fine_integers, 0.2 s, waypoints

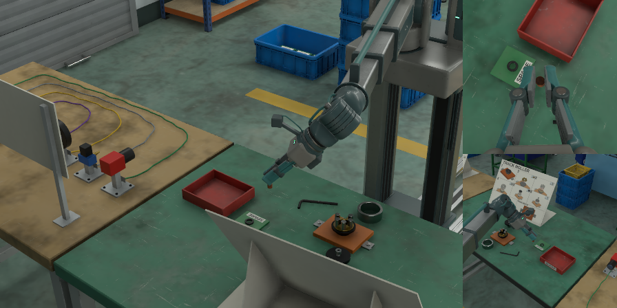R 837 104 107, 35 -60 -72, -87 -50 0, 11. Base. Camera 1977 998 1077, -63 -56 -53, -64 76 -4
83696,10431,10691,22569,-13083,9134,1062,0,0,0

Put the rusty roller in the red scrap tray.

85400,3238,10391,22511,-13062,9237,0,-9,1,0
